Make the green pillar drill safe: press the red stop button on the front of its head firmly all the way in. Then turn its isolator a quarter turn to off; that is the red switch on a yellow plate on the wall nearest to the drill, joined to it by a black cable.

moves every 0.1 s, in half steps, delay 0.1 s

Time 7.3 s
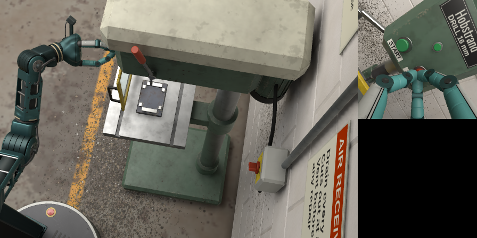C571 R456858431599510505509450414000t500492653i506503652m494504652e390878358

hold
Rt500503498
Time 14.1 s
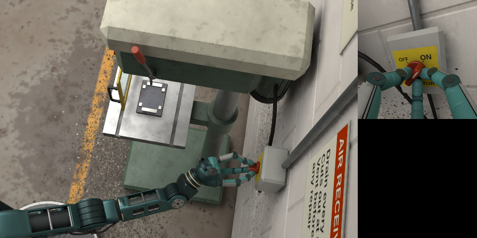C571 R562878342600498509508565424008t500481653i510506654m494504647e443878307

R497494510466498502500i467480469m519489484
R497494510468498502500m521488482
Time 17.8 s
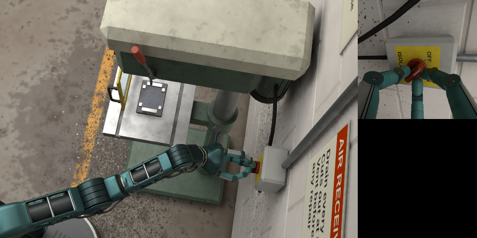C571 R561875343596525484511419443012t500477654i511507654m495503647e449861319

R471504512t500487500i521512498m480511505
R457504512t500486500i525515497m479512504
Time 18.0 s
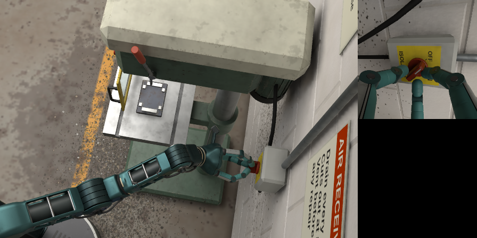C571 R560875343595525484511419443022t500473653i516509653m489506648e448863319

R445502509t500492500i516509499m485509502
R437500508t500498500i504502501m491505501
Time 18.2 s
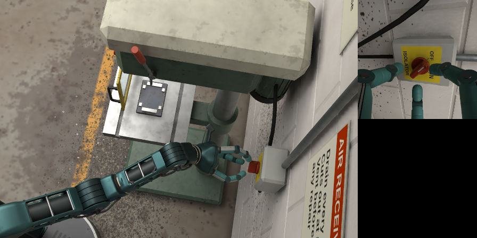C571 R556876345596525484512419443050t500464653i531518651m476514651e445868319

R437500508i497498502
R442500508m498501500
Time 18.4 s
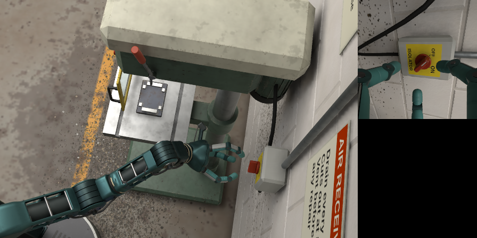C571 R551876346596525484512419443062t500460653i538522651m470517652e442874320

R450500506
R465500507
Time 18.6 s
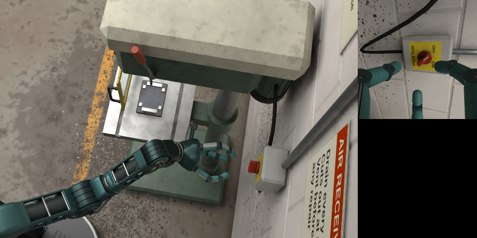C571 R544876347596525484512419443061t500461653i535520652m468518652e438879320

R476500503
R488500502
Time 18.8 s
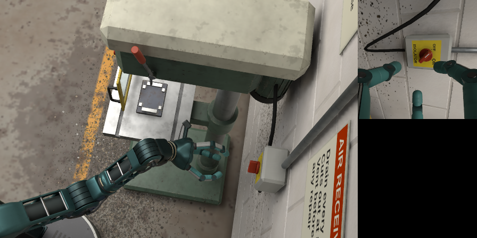C571 R539876348596525484512419443060t500461653i534519653m467519652e436881321

hold
hold
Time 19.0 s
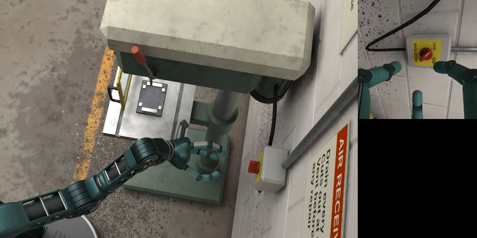C571 R537876348595525484512419443060t500461653i534519653m467519652e435882321

hold
hold
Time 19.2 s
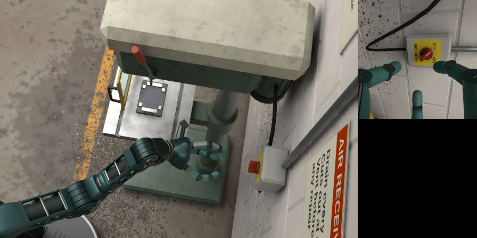C571 R537876348595525484512419443060t500461653i534519653m467519652e435882321

hold
hold
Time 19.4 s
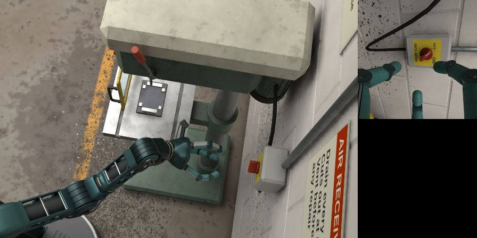C571 R537876348595525484512419443060t500461653i534519653m467519652e435882321

hold
hold
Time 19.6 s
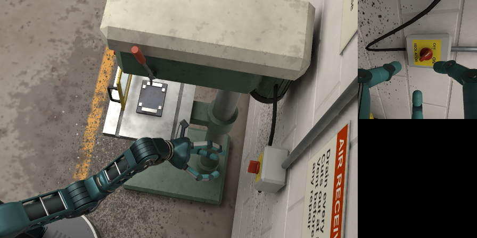C571 R537876348595525484512419443060t500461653i534519653m467519652e435882321

hold
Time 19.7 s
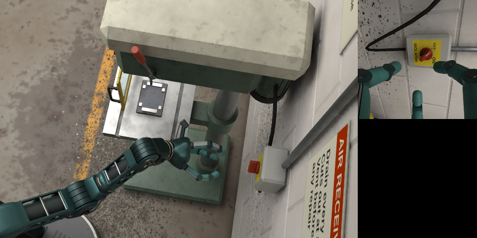C571 R537876348595525484512419443060t500461653i534519653m467519652e435882321

R500500500
done
